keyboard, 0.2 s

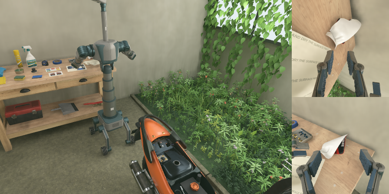R -583 851 2763, -88 31 36, 37 0 93, 80. L -723 930 2662, -10 55 83, 2 -83 55, 30. Base. Camera 1332, 2 51 86, 100 -4 0

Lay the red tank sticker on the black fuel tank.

L> d1 f9 w12 q2 l3
